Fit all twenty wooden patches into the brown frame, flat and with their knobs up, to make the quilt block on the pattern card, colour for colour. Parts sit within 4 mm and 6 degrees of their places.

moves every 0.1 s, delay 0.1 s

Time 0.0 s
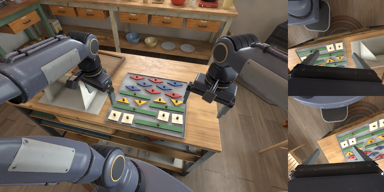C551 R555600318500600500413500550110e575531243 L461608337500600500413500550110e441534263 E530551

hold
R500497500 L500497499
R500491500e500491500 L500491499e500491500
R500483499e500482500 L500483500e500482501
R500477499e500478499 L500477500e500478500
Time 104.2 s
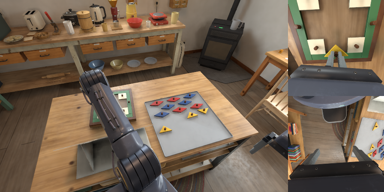C546 R594601278500600500452500588110e572532203 L423682409500600500505500400012e456585349 E562546

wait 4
L501498498
hold
L500499499
hold
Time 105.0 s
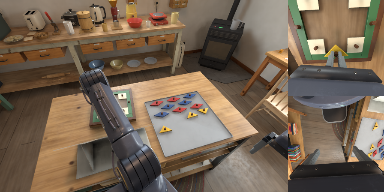C546 R594601278500600500452500588110e572532203 L424681408500600500505500400012e456584349 E562546

hold
L500505499
L499509498
L499510499
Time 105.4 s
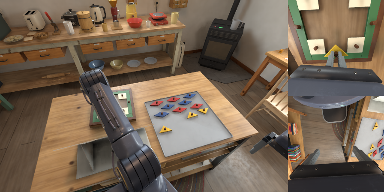C546 R594601278500600500452500588110e572532203 L424683408500600499505499400012e456585349 E562546

L499507499
L500506499
L500505499
L499505499
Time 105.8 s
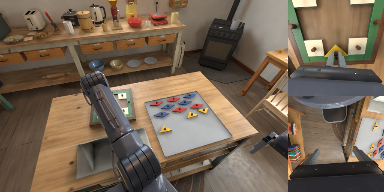C546 R594601278500600500452500588110e572532203 L423687408500600500505500400012e455588350 E562546

L498504499
L498503499
L499503499
hold
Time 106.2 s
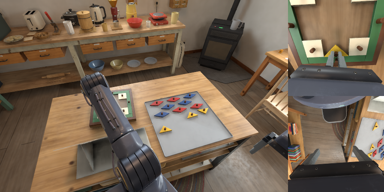C546 R594601278500600500452500588110e572532203 L423689408500600500505500400012e455589350 E562546

hold
hold
L499500499500500500515
hold
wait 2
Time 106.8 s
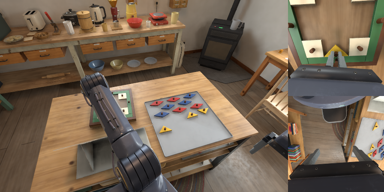C546 R594601278500600500452500588110e572532203 L423689408500600500505500400024e455589350 E562546

hold
hold
L500495499
L500487499
L506479499500502500500
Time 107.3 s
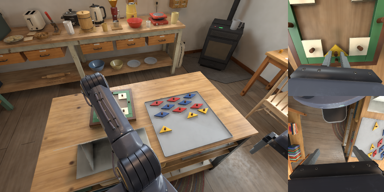C546 R594601278500600500452500588110e572532203 L423688408500600500505500400027e455588350 E562546

L517476498500507501500
L531479498500511502500e514470494
L543486497500512502500
L550491497500513502500
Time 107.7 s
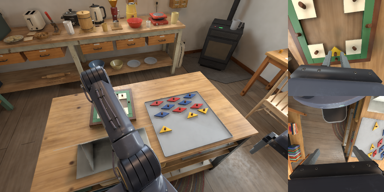C546 R594601278500600500452500588110e572532203 L432679408498600500493500400027e461576348 E562546

L552496497500514502500
L552498497501514502500
L553499497501514502500
L551499497501514502500
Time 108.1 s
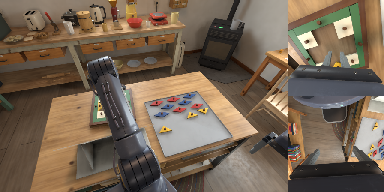C546 R594601278500600500452500588110e571532203 L455677407495600502472500404027e472567348 E562546

L553499498501514502500e520490501
L552499498501514502500
L551500497501514502500
L552499497501514502500
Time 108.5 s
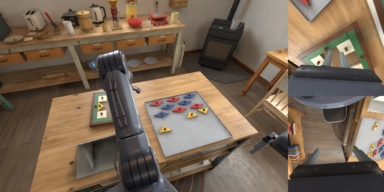C546 R594601278500600500452500588110e571532203 L478678407492600505452500412027e481563349 E562546

L552499498501514502500
L552499498501514502500
L552499497502514502500
L551499497502513502500e521501503
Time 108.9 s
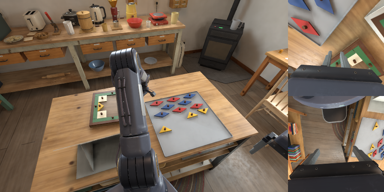C546 R594601278500600500452500588110e571532203 L501677406490599509435500424027e492562350 E562546

L552500498502513501500
L551500499502514501500
L553499498502515501500
L552499497502514501500
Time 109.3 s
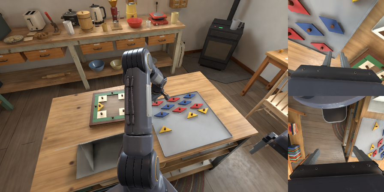C546 R593601278500600500452500588110e571532203 L524677406490599514420500440027e502564352 E562546

L552499498502514501500
L551499498502513501500
L551499498502513501500e524511503
L552500498502514501500e524513503
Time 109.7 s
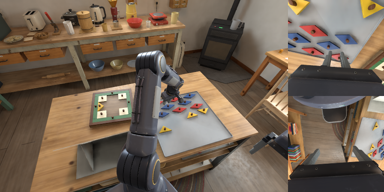C546 R593601278500600500452500588110e571532203 L548677405491598518409500458027e514568353 E562546

L552500498503514500500e525513502
L553499498503514500500
L553499498502514500500
L553499498502514500500
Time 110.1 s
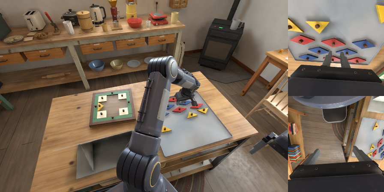C546 R593601278500600500452500588110e571532203 L571677405495597523402500478027e526574354 E562546

L552500498503514500500
L552501497503514500500
L553503497503514500500
L549506498503513499500
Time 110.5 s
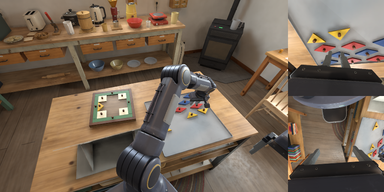C546 R593601278500600500452500588110e571532203 L595678404499596527400500499027e539583352 E562546

L540511499502511499500
L528515499502509499500
L517517499502507499500
L507512500501504499500
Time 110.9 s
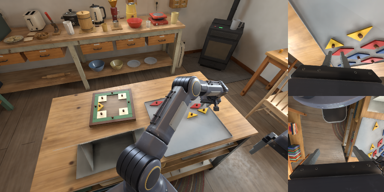C546 R593601278500600500452500588110e571532203 L611683404504595530401500515027e547594350 E562546

L502506500
hold
hold
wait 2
L498500500
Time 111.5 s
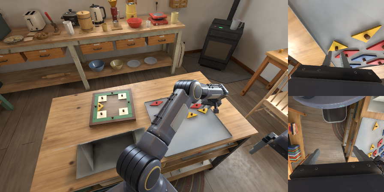C546 R593601278500600500452500588110e571532203 L612686404506595530401500517027e548595350 E562546

hold
hold
hold
L499506499
L499513499500501500500
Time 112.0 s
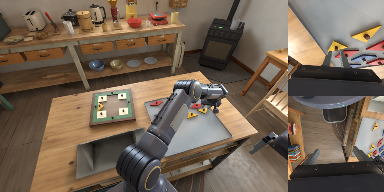C546 R593601278500600500452500588110e571532203 L612686404506595530401501517027e548596350 E562546

L498515500
L498512500e501512503
L499507500
hold
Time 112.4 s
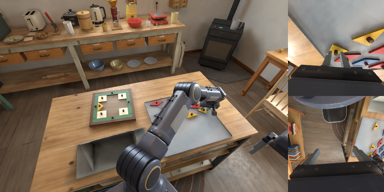C546 R593601278500600500452500588110e571532203 L612692404506595530402500518027e548600351 E562546

hold
L499499499500500500481
hold
hold
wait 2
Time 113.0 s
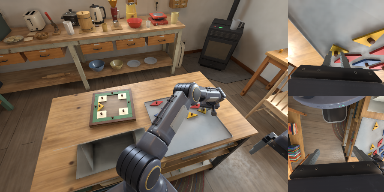C546 R593601278500600500452500588110e571532203 L612692404506595530402500518022e548600351 E562546

hold
L499498500
L499489500
L497478500
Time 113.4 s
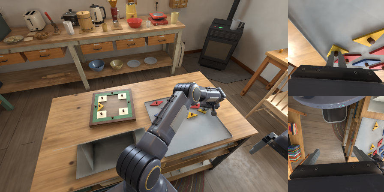C546 R593601278500600500452500588110e571532203 L612692404506595530402500518012e548599351 E562546

L489471501
L479470503
L464477506
L451485509
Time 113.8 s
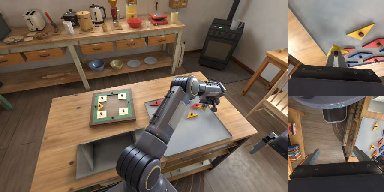C546 R593601278500600500452500588110e571532203 L605680405506595530402500518012e540586352 E562546

L445492510
L444496510e462480508
L444499510e463485507
L446500510e465486504
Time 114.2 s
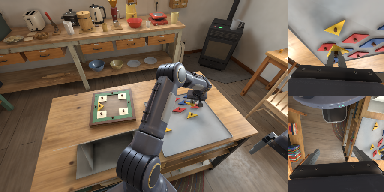C546 R593601278500600500452500588110e571532203 L582677409506595530402500518012e523576355 E562546

L446500509500501500500e467488502
L445499510e467489501
L444499510e467491500
L445499510e467493500
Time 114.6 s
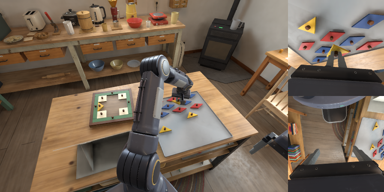C546 R593601278500600500452500588110e571532203 L558677414506595530402500519012e508570355 E562546

L445500509e467495499
L447499509e468496498
L445499510e467498497
L444499510e467499497
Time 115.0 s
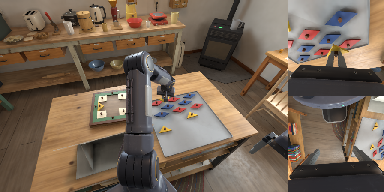C546 R593601278500600500452500588110e571532203 L535677418506595530402500519012e493568354 E562546

L446500510e468501496
L445500510e468503496
L445500510500501501500e467505495
L446499510e468506494
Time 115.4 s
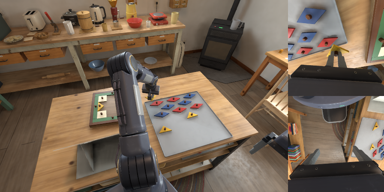C546 R594601278500600500452500588110e571532203 L510677422506595530402500519012e479569352 E562546

L446500509
L445499509
L445499509
L445499510
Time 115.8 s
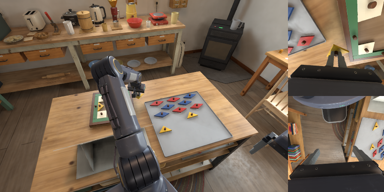C546 R594601278500600500452500588110e571532203 L487677427506595530402500520012e466573349 E562546

L445499510
L445500509
L447501509501501500500
L448501509
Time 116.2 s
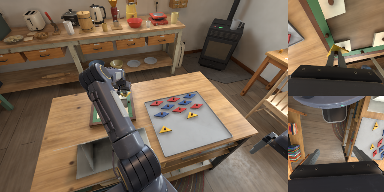C546 R594601278500600500452500588110e572532203 L460677432506595530402500521012e455581347 E562546

L454502508
L463504506
L474506504
L484507503500500500500
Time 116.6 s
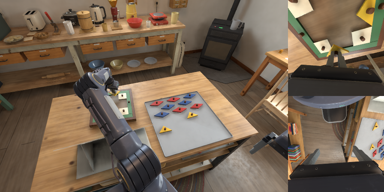C546 R594601278500600500452500588110e572532203 L444679434506595530402500521012e450590347 E562546

L492505501
hold
hold
hold
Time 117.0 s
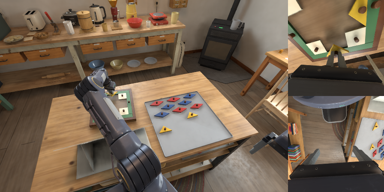C546 R594601278500600500452500588110e572532203 L441681435506595530402500521012e450592347 E562546

hold
hold
L501499499
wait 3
L500504499
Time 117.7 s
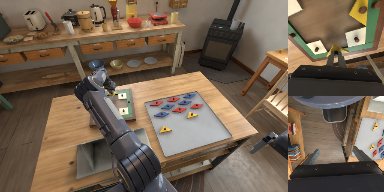C546 R594601278500600500452500588110e572532203 L442681435506595530402500521012e450592347 E562546

L500509498500499500500
L500509498e496508500
L500507499e497507500
L499506499
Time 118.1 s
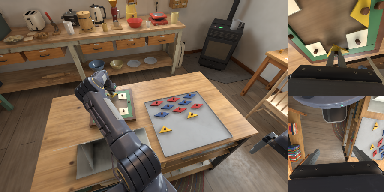C546 R594601278500600500452500588110e572532203 L442685435506595530402500520012e449595347 E562546

L500505500
L500504501
L500504502
L500504501
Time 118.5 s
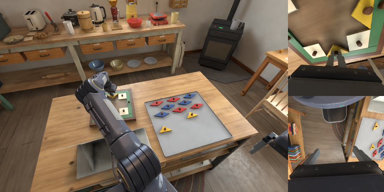C546 R594601278500600500452500588110e572532203 L442687435506595530402500520012e449597348 E562546

L499503500
hold
hold
L499500499500500500515
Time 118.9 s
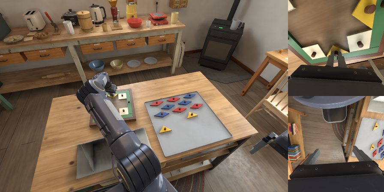C546 R594601278500600500452500588110e572532203 L442688436506595530402500520012e449598349 E562546

hold
hold
hold
L500497499
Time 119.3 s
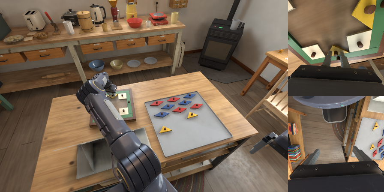C546 R594601278500600500452500588110e572532203 L442688435506595530402500520027e449598349 E562546

L500490499
L502482498
L511478494499499500500
L523479489498497500500
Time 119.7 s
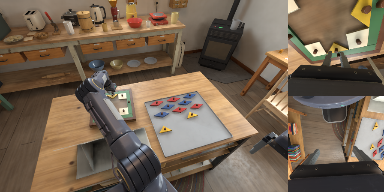C546 R594601278500600500452500588110e572532203 L444682435506595529402500520027e450592347 E562546

L536483483497497501500
L544489478496496501500
L545495475496496501500
L547498473496496500500
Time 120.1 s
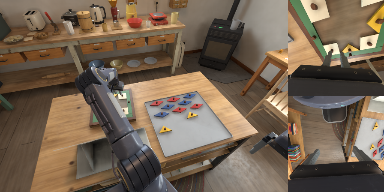C546 R594601278500600500452500588110e572532203 L461677426503597525401500514027e458577346 E562546

L546499473496496500500e519478498
L545499473496497500500
L546499470496497500500
L544499470496496500500
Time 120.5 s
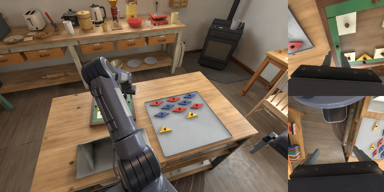C546 R594601278500600500452500588110e572532203 L481677414502598520400500508027e467568346 E562546

L544499468496496500500
L542499467496496500500
L541500467496496500500
L541500466496496500500e519490499
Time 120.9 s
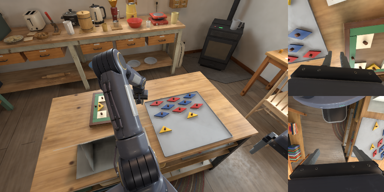C546 R594601278500600500452500588110e571532203 L501677401500599514400500502027e478561345 E562546

L539499465496496500500
L538499463496497500500
L539500461496497500500
L538501461496496499500
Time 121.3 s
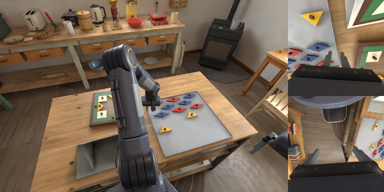C546 R594601278500600500452500588110e571532203 L518678385499600508400500497027e487557345 E562546

L536502462496496499500
L535505461496496500500e519501503
L530510466496497500500
L523515472497497499500
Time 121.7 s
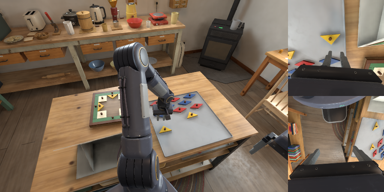C546 R594601278500600500452500588110e571532203 L533680369499600503400500491027e496557346 E562546

L514517482498498499500
L507517490498498500500
L502510496
hold
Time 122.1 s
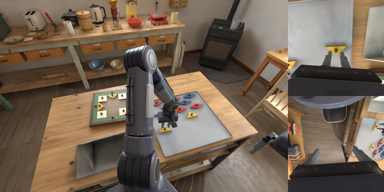C546 R593601278500600500452500588110e571532203 L538687364499600500401499488027e501560349 E562546

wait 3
L499500500
L499500501
hold
hold
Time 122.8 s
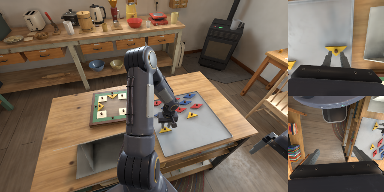C546 R593601278500600500452500588110e571532203 L538687364500600500401500488027e501561349 E562546

hold
L499507499
L498514498
L499514499
L499511500
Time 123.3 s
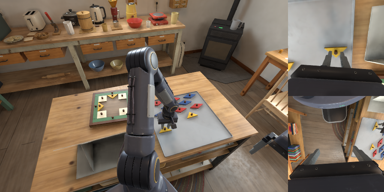C546 R593601278500600500452500588110e571532203 L537691364499600500401499488027e503564351 E562546

L499507499
hold
hold
L499499500500500499481
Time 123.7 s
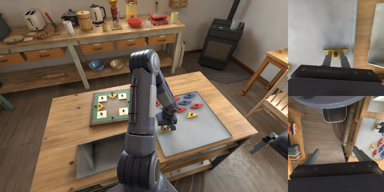C546 R593601278500600500452500588110e571532203 L537693364500600500401500488027e504565352 E562546

hold
hold
hold
hold
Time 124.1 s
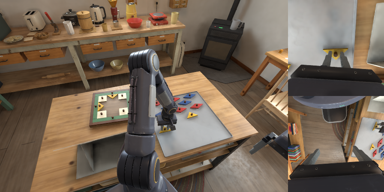C546 R593601278500600500452500588110e571532203 L537693364500600500401500488025e504565352 E562546

hold
hold
hold
L499498499
L499489499
